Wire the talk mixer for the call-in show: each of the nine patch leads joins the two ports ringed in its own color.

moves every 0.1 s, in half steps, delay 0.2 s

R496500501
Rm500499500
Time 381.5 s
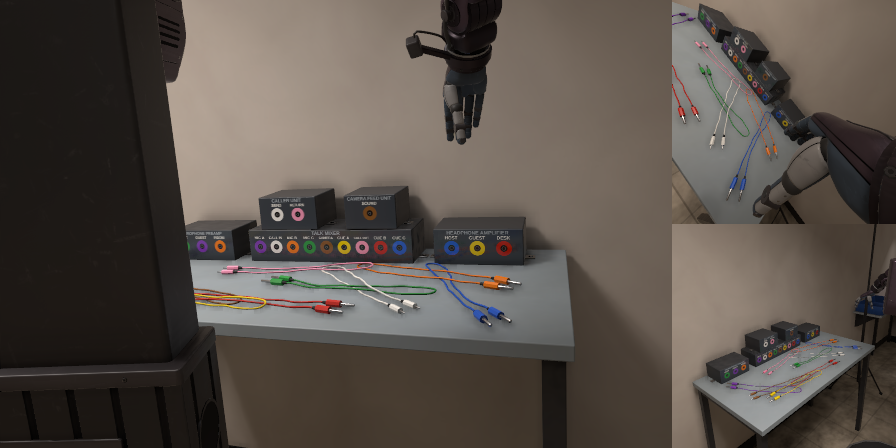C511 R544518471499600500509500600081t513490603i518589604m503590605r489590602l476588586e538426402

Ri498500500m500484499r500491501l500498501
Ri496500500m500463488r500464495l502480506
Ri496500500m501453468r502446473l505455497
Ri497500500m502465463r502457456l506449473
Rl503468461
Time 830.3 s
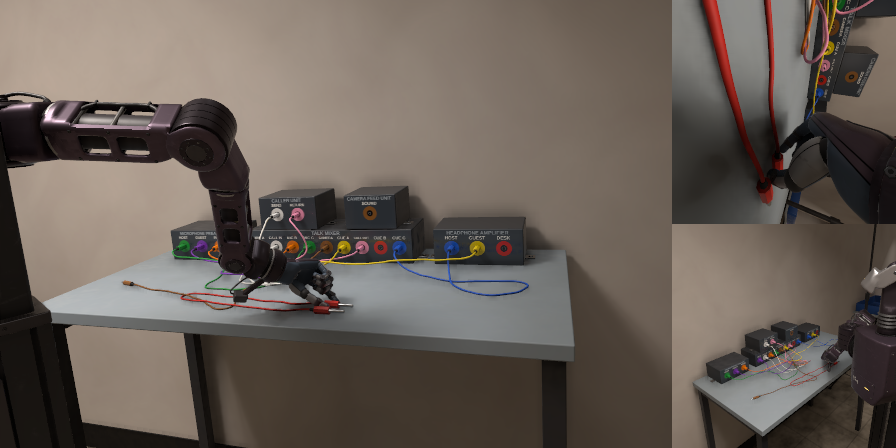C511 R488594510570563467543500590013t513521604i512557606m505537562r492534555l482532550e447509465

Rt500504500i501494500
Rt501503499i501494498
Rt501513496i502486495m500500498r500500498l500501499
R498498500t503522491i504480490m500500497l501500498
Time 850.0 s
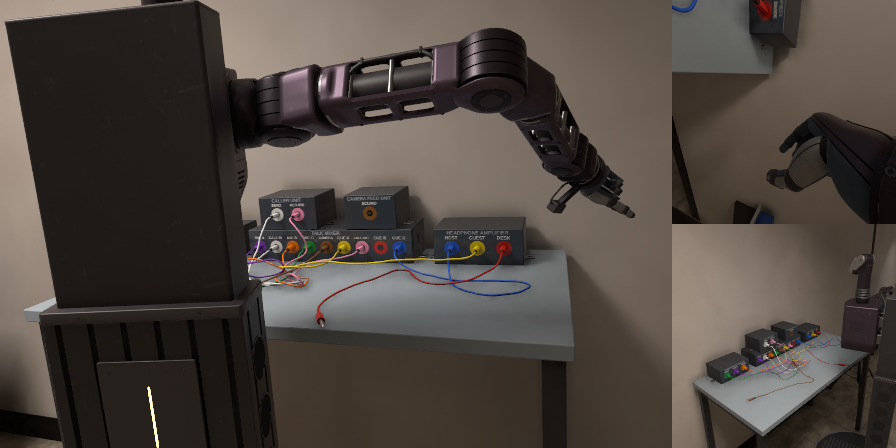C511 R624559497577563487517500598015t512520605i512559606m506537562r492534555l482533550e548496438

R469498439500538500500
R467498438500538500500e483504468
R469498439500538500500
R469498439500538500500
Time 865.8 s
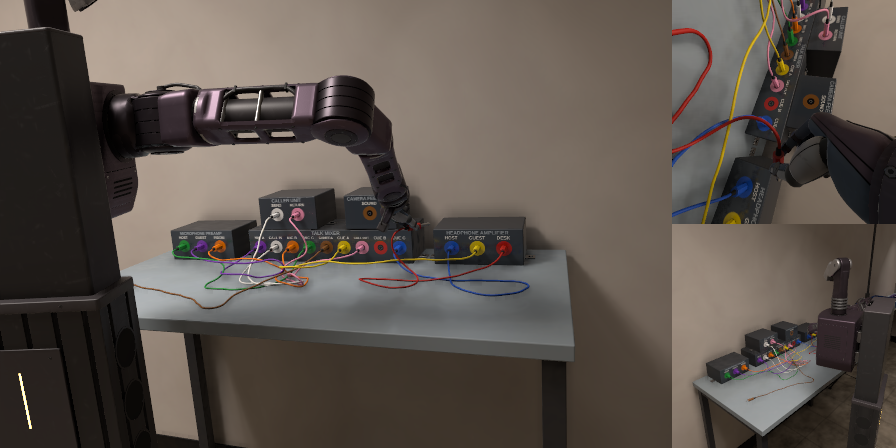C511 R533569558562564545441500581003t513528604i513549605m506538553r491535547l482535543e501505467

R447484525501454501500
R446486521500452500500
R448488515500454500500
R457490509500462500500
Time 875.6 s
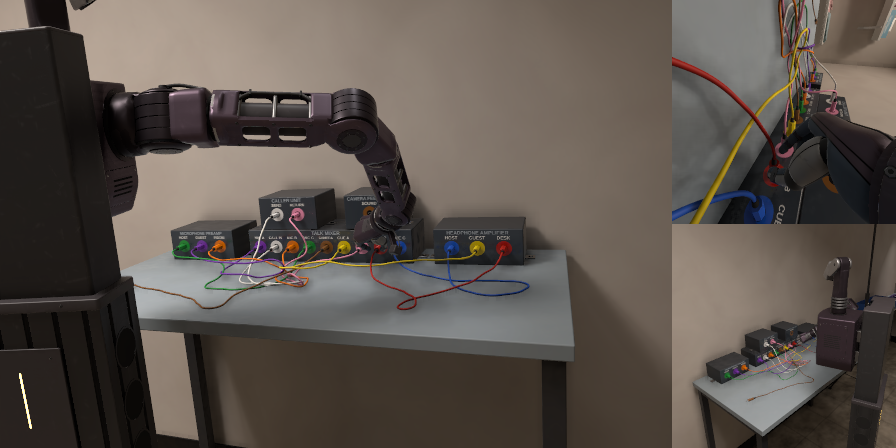C511 R514582570527563573406500535009t513524604i513555605m505536562r492534555l482533550e504508488

R454412507500482500500
R446416518500478500500r501500500
R433430523500476500500
R418456528500476500500
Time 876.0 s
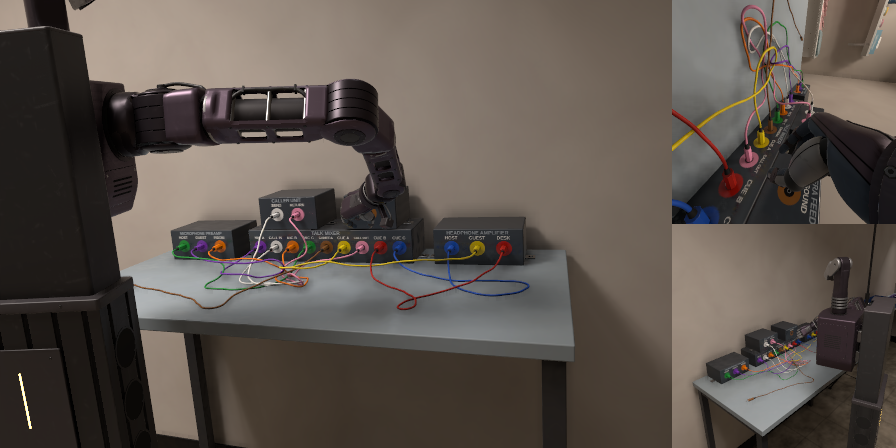C511 R505565571518563576403500524013t513522604i513557605m505536563r491534555l482533550e503505478

R402478530500476500500
R395492532500476500500
R391498534500476500500
R391500534500476500500
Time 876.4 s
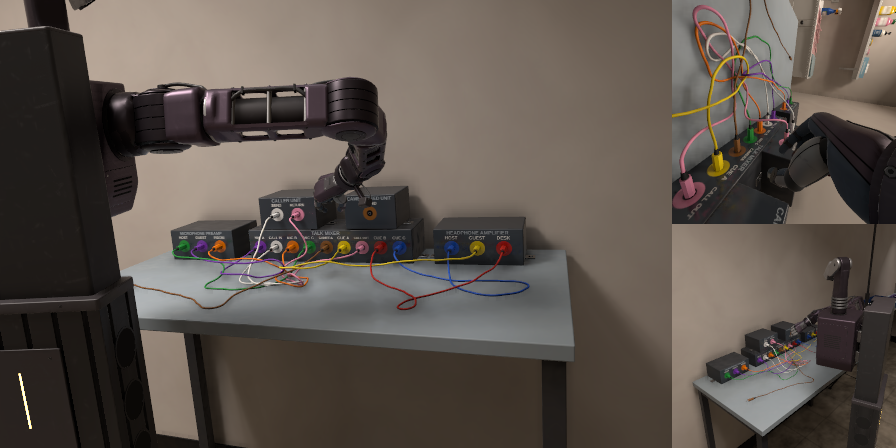C511 R486559577506563578400500507013t513522604i513557605m505536563r492534555l482533550e504504482

R391500534500476500500
R391498534500476500500
R393498532500476500500
R391498531500476500500
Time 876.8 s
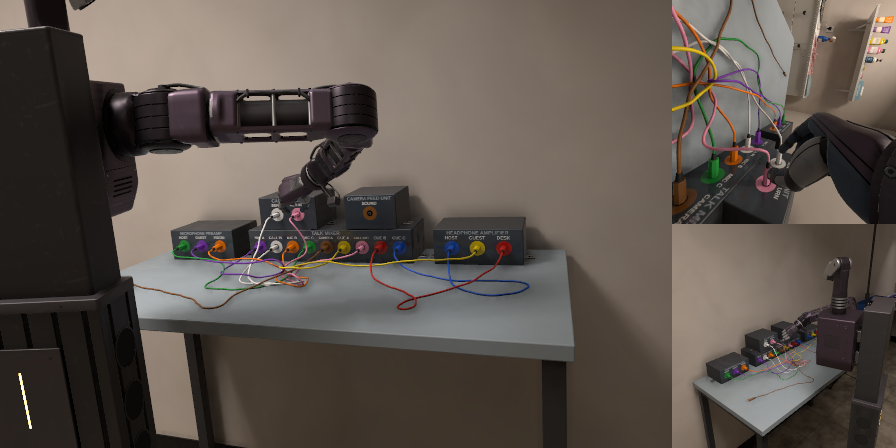C511 R464559584493563577400500490013t513522604i513557605m505536563r492534555l482533550e504506494

R391498528500476500500
R389500518500476500500e484504572
R388500507500476500500e481500569
R387498497501476501500e479496565
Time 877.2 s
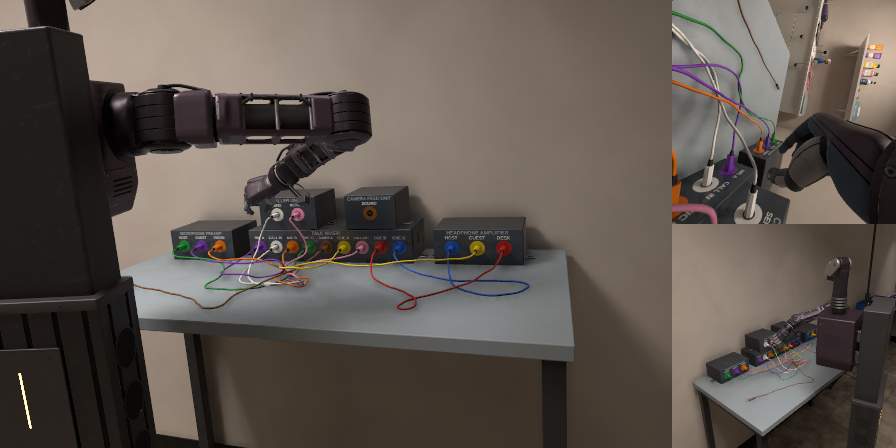C511 R441559589480563575404500474013t513522604i513557605m505536563r492534555l482533550e501508509

R388498490501476501500
R389498486500476500500
R386500483500476500500
R385498484500476500500
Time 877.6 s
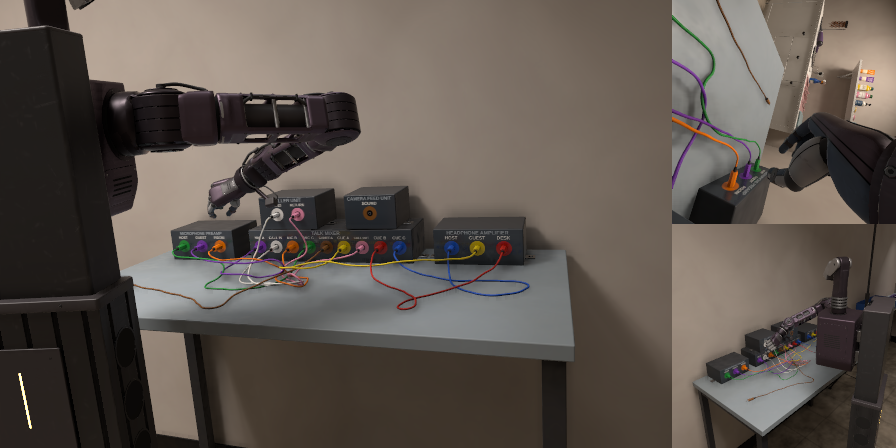C511 R418559588467563570409500458013t513522604i513557605m505536563r492534555l482533550e495507523

R387498484500478500500
R387498484500478500500
R389500486500476500500
R392506485500476500500
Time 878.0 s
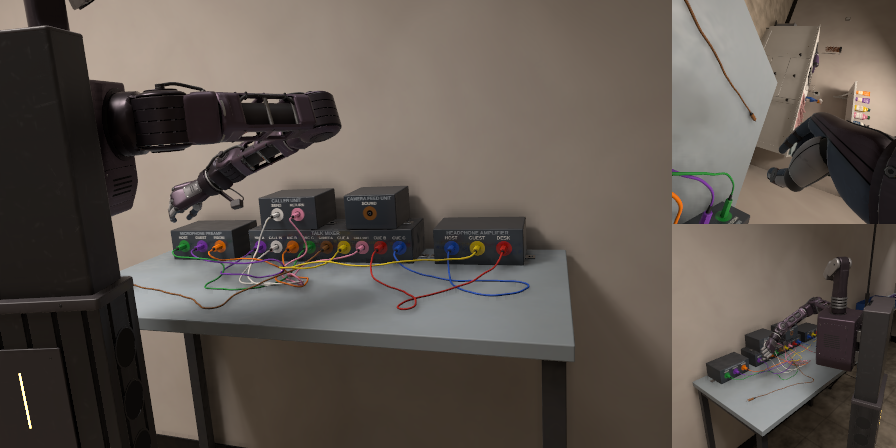C511 R392559584455563563419500442013t513522604i513557605m505536563r492534555l482533550e485505540

R397516485500476500500
R411540485500476500500
R427564488500476500500
R443582489500478500500
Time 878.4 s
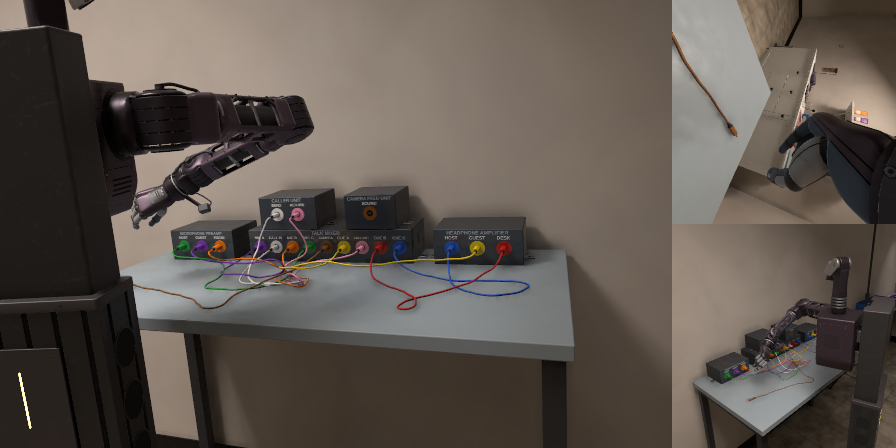C511 R374563582446563556428500430013t513522604i513557605m505536563r492534555l482533550e470509552

R453586490501480501500
R464568492501484501500
R476546494500490500500
R487522496500494500500
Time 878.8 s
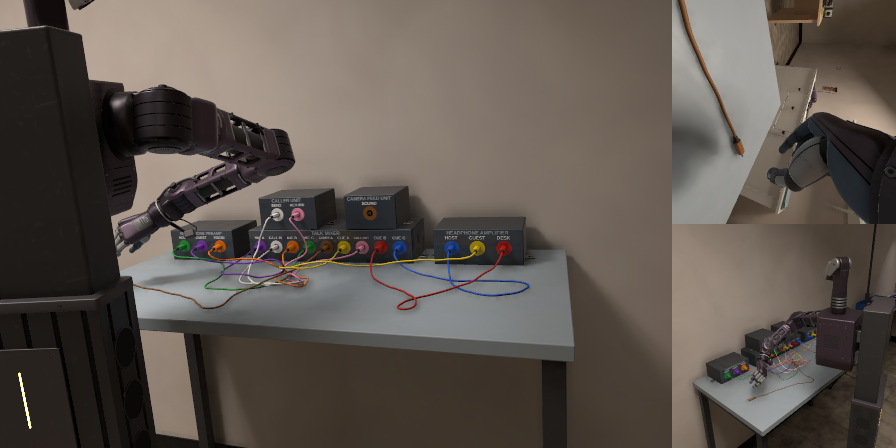C511 R364579580438563547439500421013t513522604i513557605m505536563r492534555l482533550e460526554

hold
hold
hold
hold
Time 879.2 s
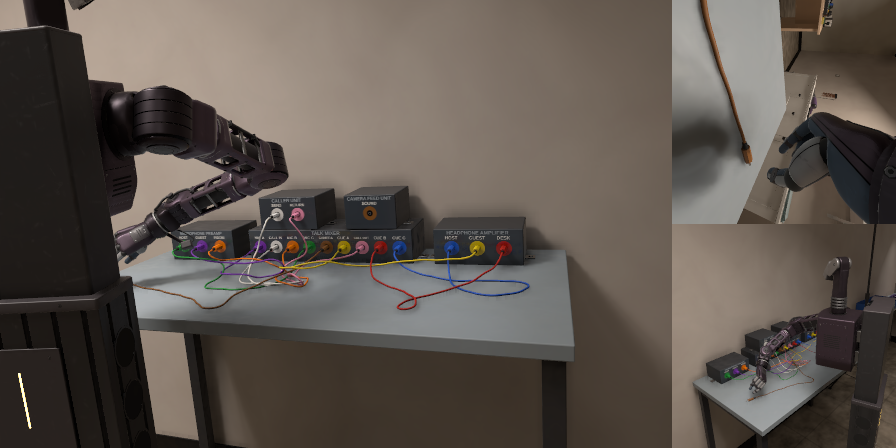C511 R362582579437563546441500419013t513522604i513557605m505536563r492534555l482533550e458529554

R497510500
R496522502
R492536503500500497500
R489546503
R490544505
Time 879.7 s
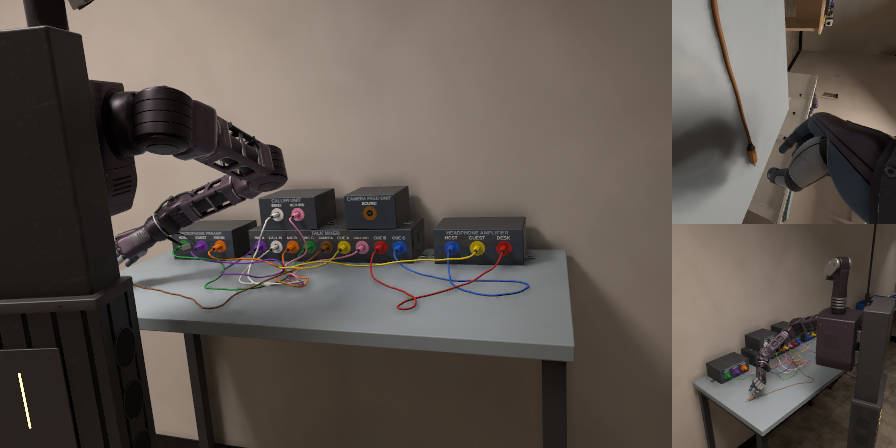C511 R361587580437563545442500419013t513522604i513557605m505536563r492534555l482533550e456532553

R494536503
R497524500
R499514499
R499506499
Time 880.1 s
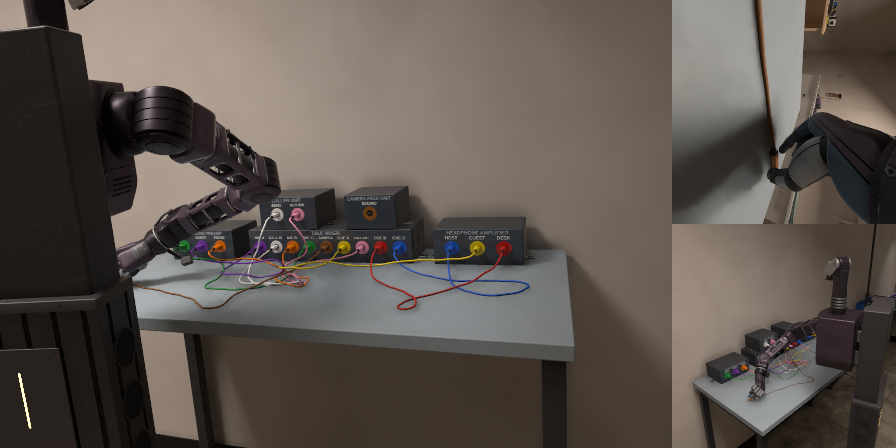C511 R360594581437563545441500419013t513522604i513557605m505536563r492534555l482533550e453537552

hold
hold
Rt501505500i501495500
hold
Ri501494500
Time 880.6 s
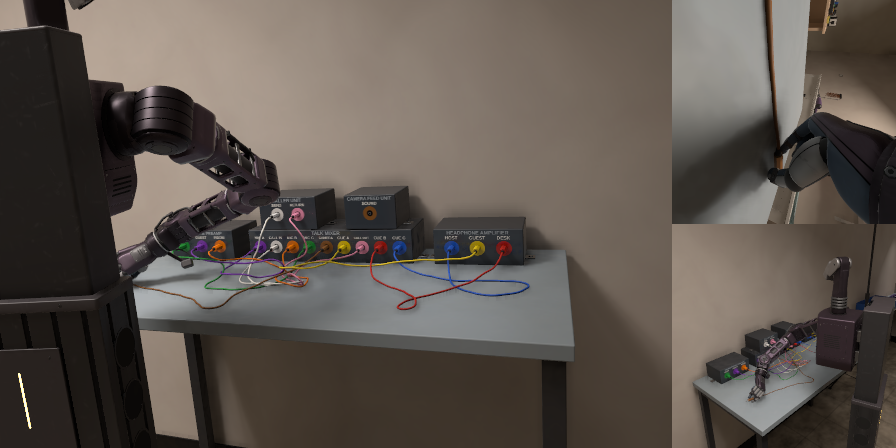C511 R360594580437563545442500419012t512522604i512557605m505536563r492534555l482533550e453538552

Rt500504500i501493500
Rt500504500i501493499
Rt500504500i501493499
Ri501495499
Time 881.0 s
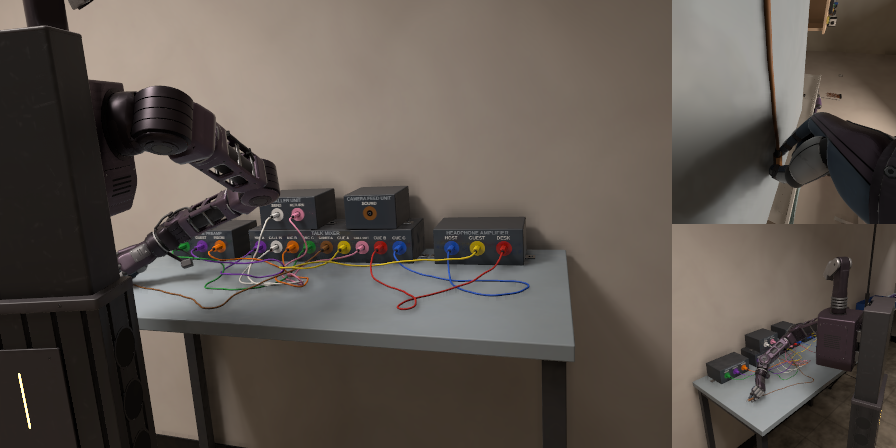C511 R360594580437563545442500419004t512528604i513553606m505536563r492534555l482533550e453538552

Rt501506498i502489497m500500499
Rt501513495i503482493m500500497r500500497l501500498
Rt502517493i504477491
Rm500500497
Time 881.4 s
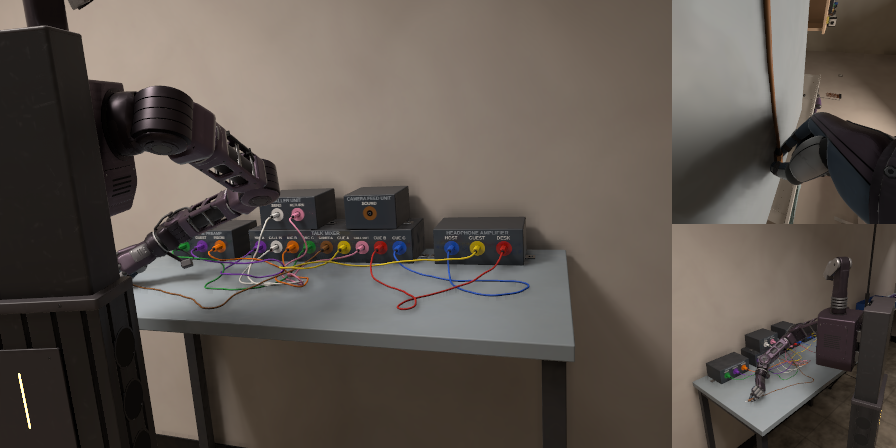C511 R360594580437563545442500419000t513531604i513551606m505536561r492534555l482533549e453538552

R500500500i504479491m500500497r500500498l500500498
R501494501r500500498
R501478501m500500497r500500498l500500498
R499462499t501512496i502486495r499500498l500500498
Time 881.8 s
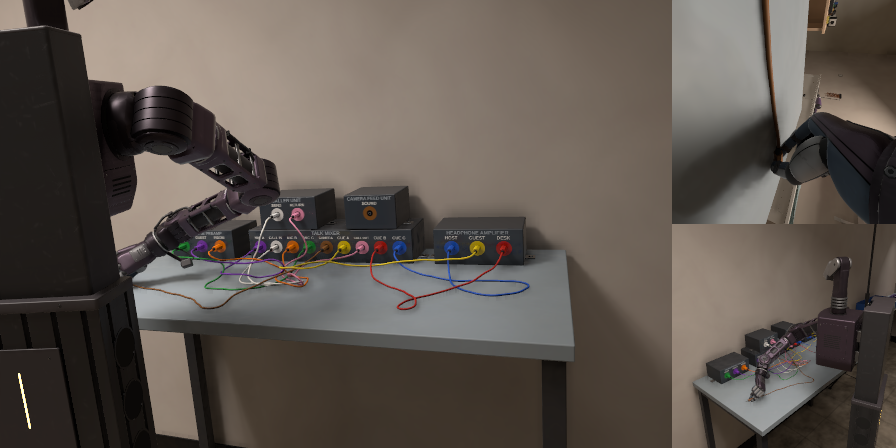C511 R361594580437563545441500419000t513530604i513549606m505537558r492534552l482533547e453538552

R497462497t501507498i502491497m500500497r499500498
R497470497r500500498l500501498
R497482500m500500498r500501498
Ri501491497m500501498
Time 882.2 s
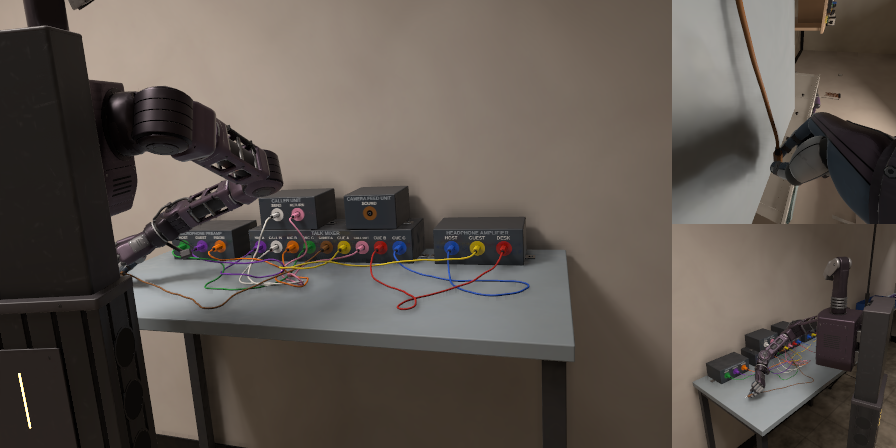C511 R361587580437563546441500419001t513529604i514549606m505537555r492534549l482534545e455532554

hold
hold
R507488498500504500500
R520472496500508500500
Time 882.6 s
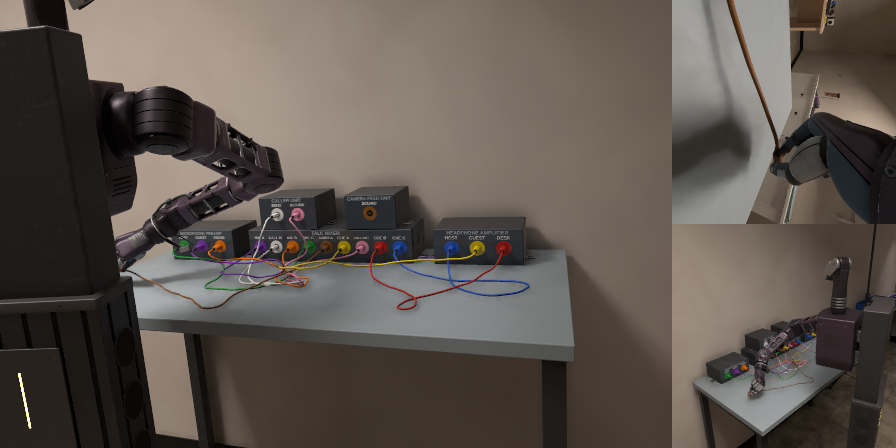C511 R361586581437563546441500419001t513529604i513549606m505538553r492535548l482534544e455532554

R537448495500514500500
R552432493500520500500
R570432491500526500500
R583446489500526500500t501509497i501490497r500501499l500501499
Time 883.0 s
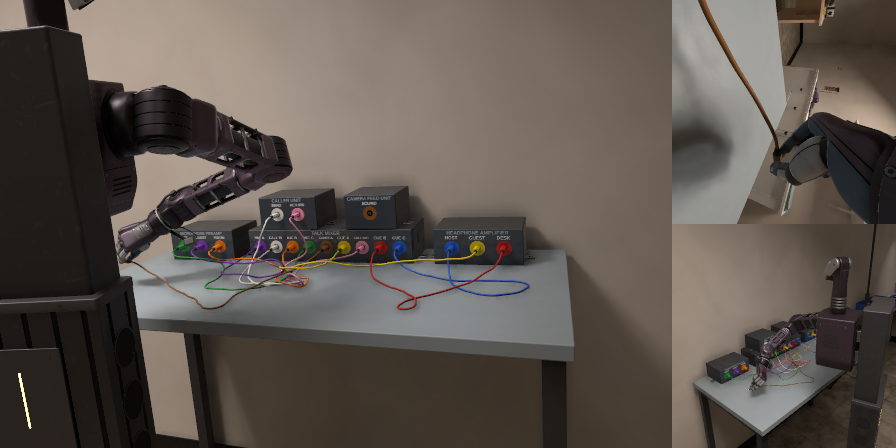C511 R368577580442563551434500425001t513529604i513549606m505538553r492535548l482534544e464522553

R596462490500526500500t502511496i502488496
R603476491500526500500t502513495i502486495
R606482491500526500500t502515495i503485494r500501500
R607484489500526500500t502516494i503483493
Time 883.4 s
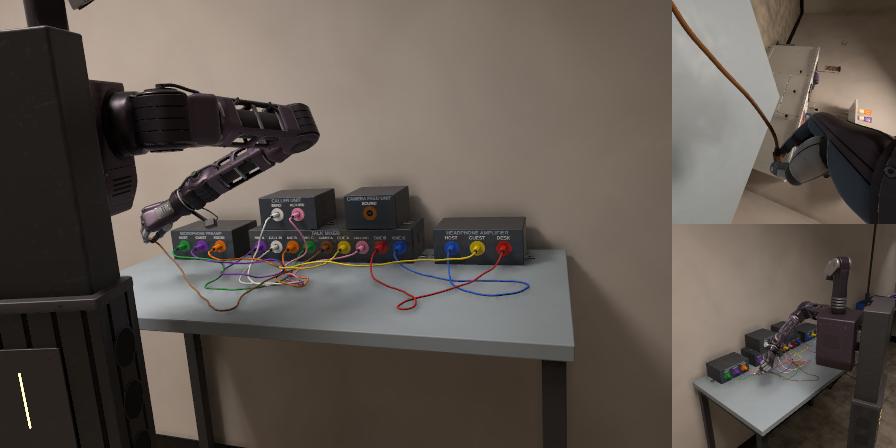C511 R388568579453563562421500439001t513530604i513549606m505538553r492535547l482535543e480509544

R610484489499528499500t502518493i503481492
R609486490499528499500i503481492
R607486492500528500500
R610484492500526500500t504515495i499484493
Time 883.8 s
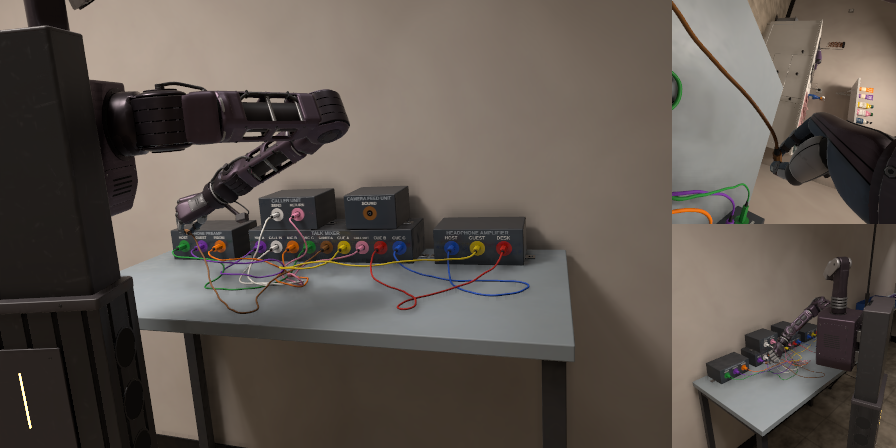C511 R414565577467563570409500458000t511530604i516549606m505538553r492536547l482535543e495505525

R610484492499526499500t504509497i500490496
R610484492499528499500t504508498i500492497
R607484492501528499500t503510496i500490496
R607484492501528499500t502508497i501491497
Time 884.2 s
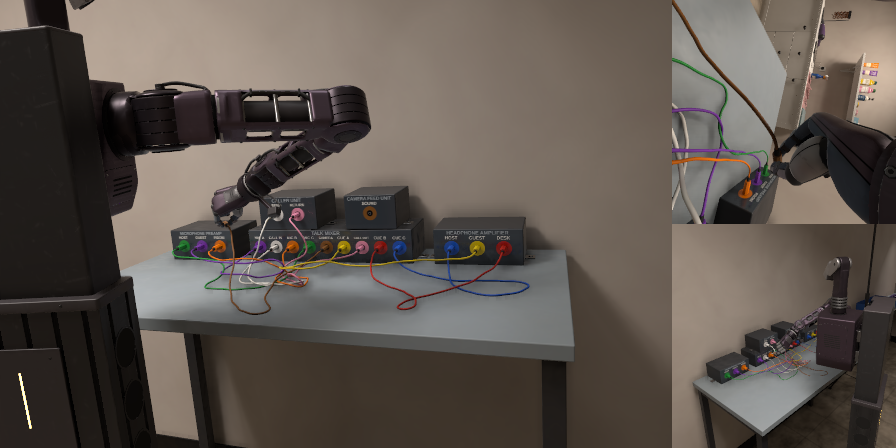C511 R435562575480564574403500474001t513530604i513549606m505538553r492536547l482535543e502506503

R609484493500528500500t500508497i501492497
R609486493500526500500
R609486493499526499500
R607484492499528499500
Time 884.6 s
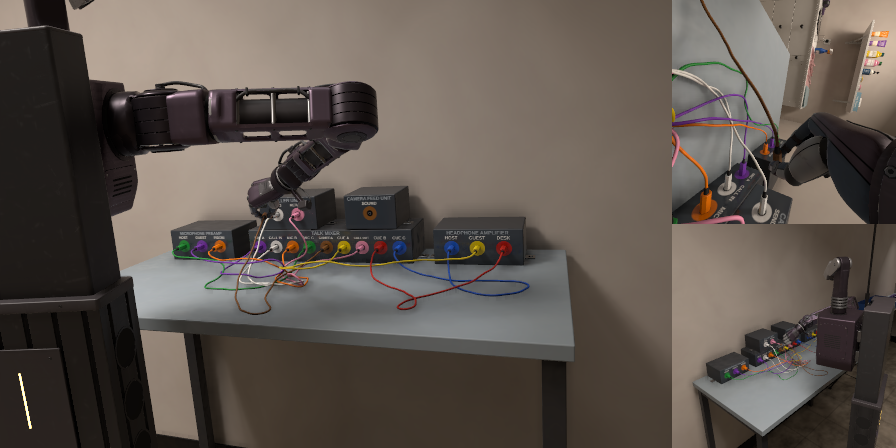C511 R458559574494563577400500493001t514529604i513549605m505538553r492536547l482535543e504505486

R607484492500528500500e492504449
R609484493500528500500e492508458
R607488495500528500500
R607492495499528499500
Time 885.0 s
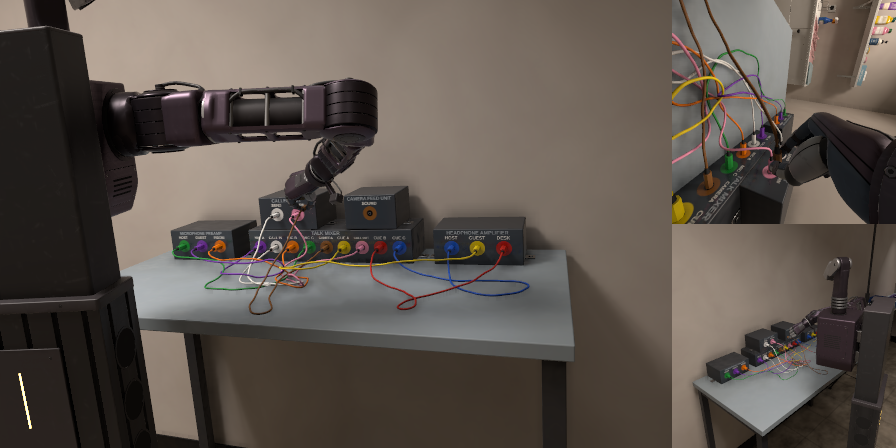C511 R481556572509564576401500512001t514529604i513549605m505538553r492536547l482535543e503505475

R602508495499526499500
R592526497501524499500t500509497i502490497
R571538505501520499500t500511496i502488496
R549542509500514500500t499508498i501491498
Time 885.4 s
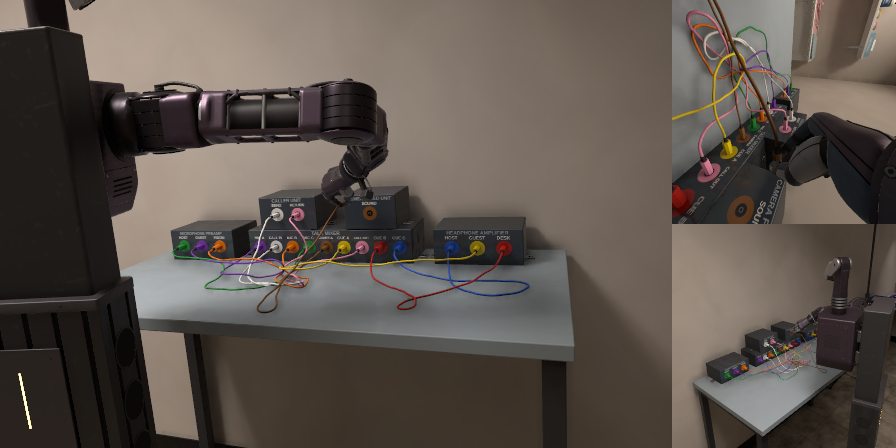C511 R503557571523564573405500530001t514529604i513549605m505538553r492536547l482535543e502506473

R525534512499508499500t499509497i501490497
R510522509t500508498i502491497
hold
R497502500
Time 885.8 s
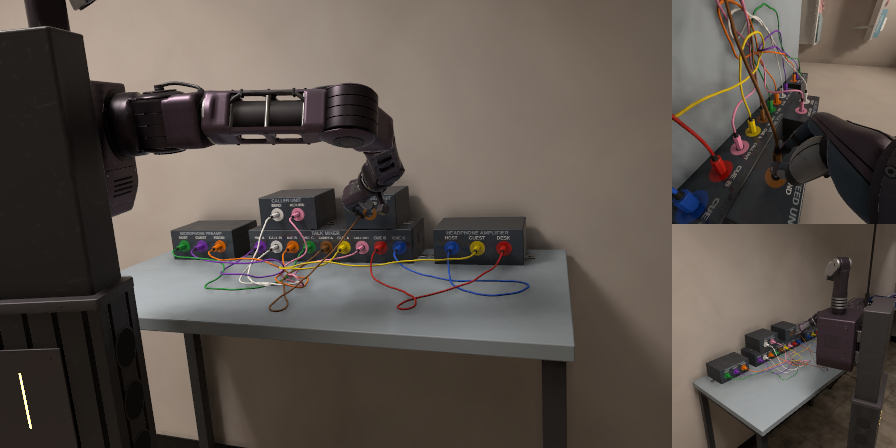C511 R510564573528564572407500537001t513529604i513549606m505538553r492536547l482535543e503506477

hold
hold
hold
R497498503497496500500
R497498503494492503500
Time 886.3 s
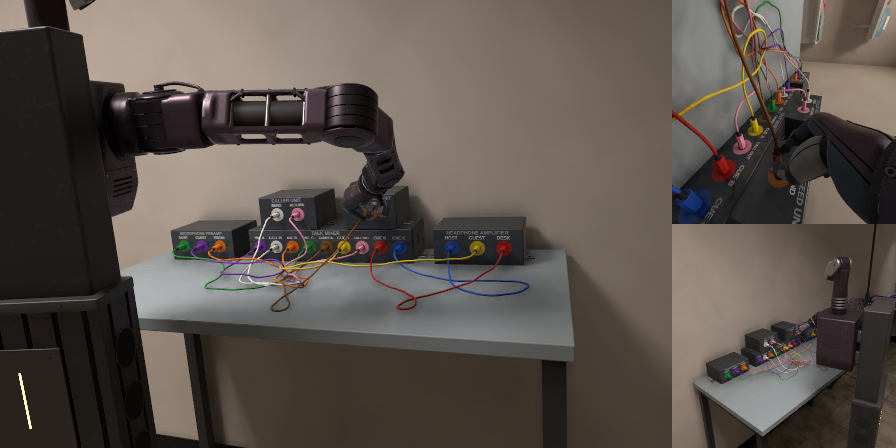C511 R510565573528564572407500537002t513529604i514549606m505538553r492536547l482535543e503506477

R497498503492490503500
R499496501493490502500
R499496501496494502500
hold
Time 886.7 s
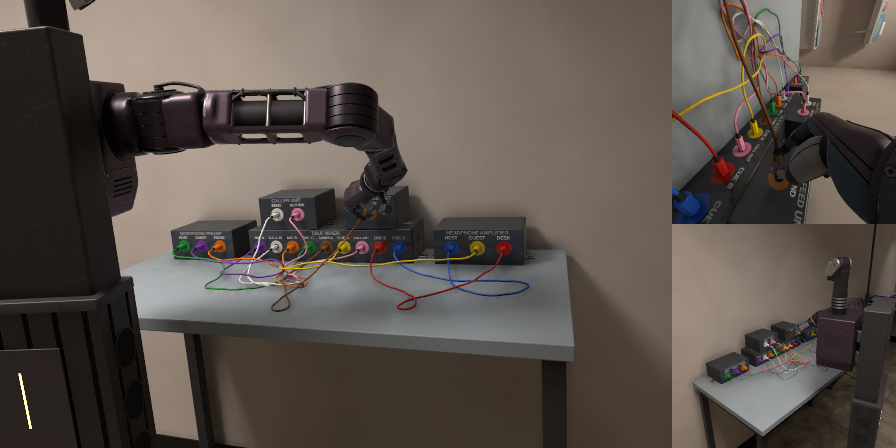C511 R510565573523567570405500531002t513529604i514549606m505538553r492536547l482535543e503506480

hold
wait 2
R497498503
R499498507
R502498510
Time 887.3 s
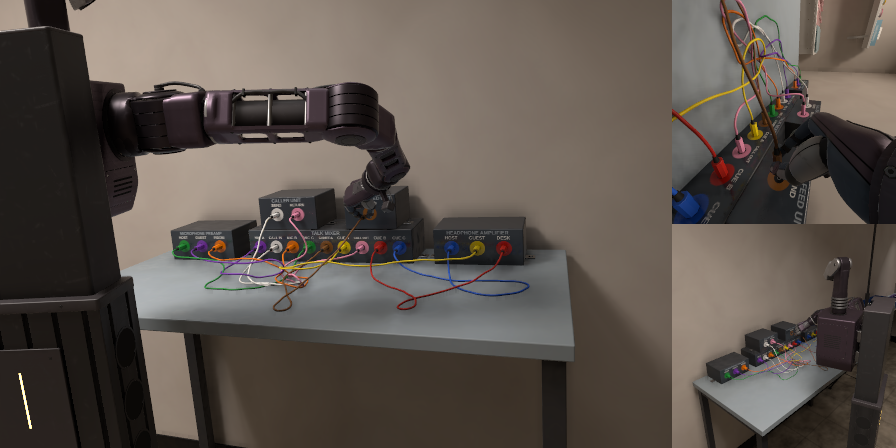C511 R510564574522568570405500530002t513529604i514549606m505538553r492536547l482535543e503506481

R502498510
R502498510
R500498508
hold
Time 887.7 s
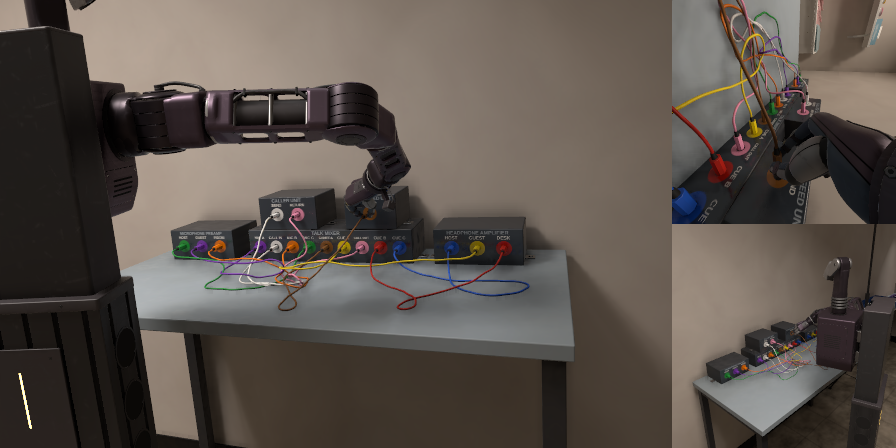C511 R511564575522568570405500530002t513529604i514549606m505538553r492536547l482535543e504506483

hold
hold
hold
hold
R499500504t502511496i501490496
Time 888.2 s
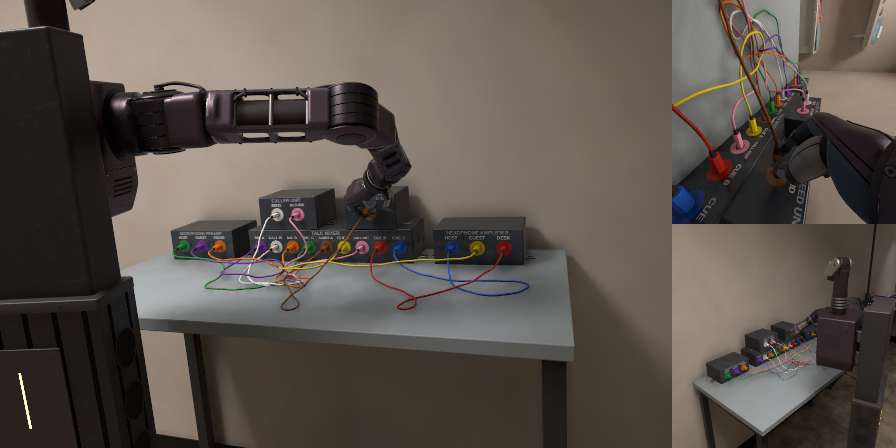C511 R511564576522568570405500530002t513529604i514549606m505538553r492536547l482535543e504506483

R499500507
R500500508i501489496
R502498510t500510496
Rt499512496i502486495
Rt499515495i503483494
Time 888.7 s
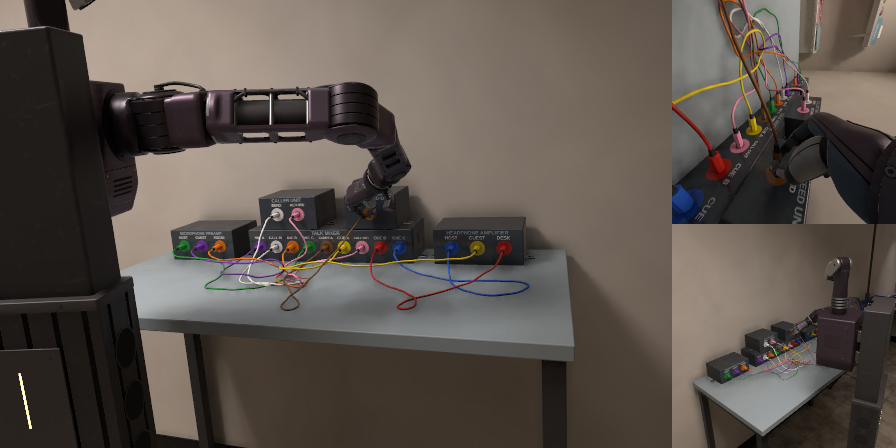C511 R511564577522568570405500530001t515530604i513549605m505538553r492536547l482535543e504506485

R500500506t499517493i503481492
Rt499519492i504479491
Rt500521490i502476488
Rt500522490i499475487
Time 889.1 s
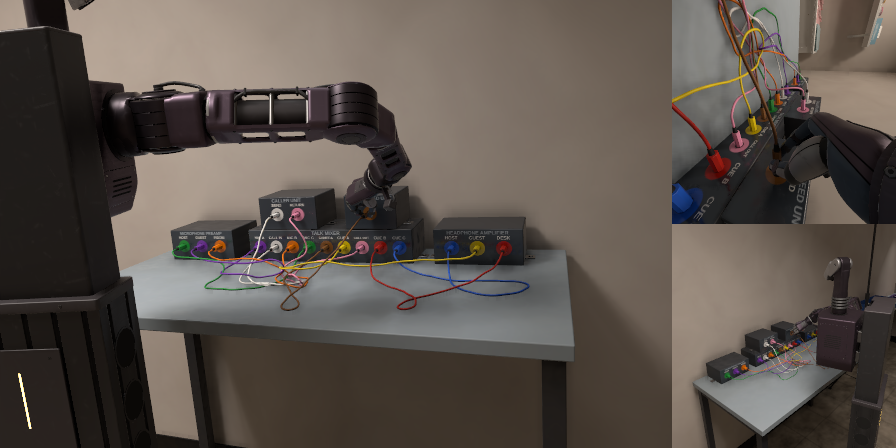C511 R512564577522568570405500530000t515531604i519549606m505538553r492536547l482535543e504506485

Rt501521490
hold
hold
hold
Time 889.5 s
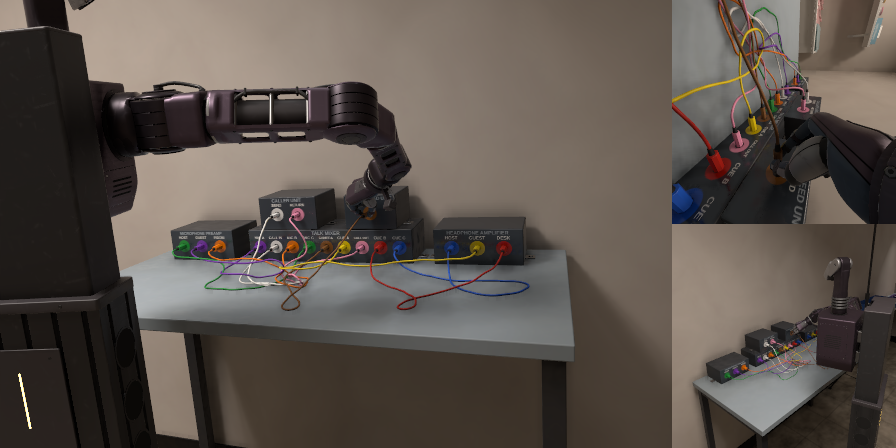C511 R511564577522568570405500530000t514531603i513549606m505538553r492536547l482535543e504506485

hold
R502500507
R505500507
R505502510
R505502513
hold
